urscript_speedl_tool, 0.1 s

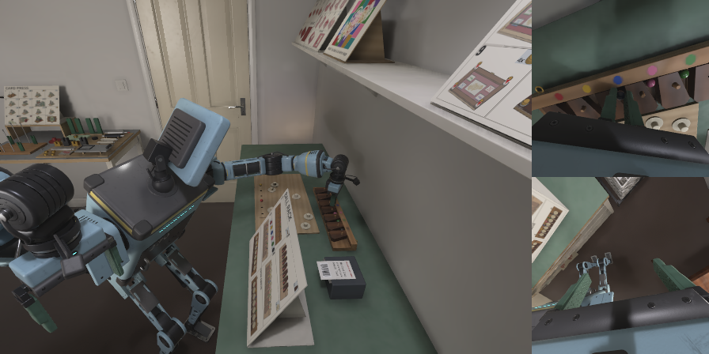R -318 408 292, 0 100 0, -47 0 -88, 110. L 320 739 1018, -1 100 1, -48 0 -88, 14. Base. Camera 793, 0 51 86, 100 0 0

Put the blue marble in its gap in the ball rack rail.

speedl(in_tool([0.000, 0.000, 0.000, 0.00, 0.00, 0.00]), a=5) # right
rq_move(0) # right
speedl(in_tool([0.001, 0.000, 0.006, -0.01, 0.04, 0.04]), a=5) # left
rq_move(255) # left
set_base([0.000, 0.000, 0.00])
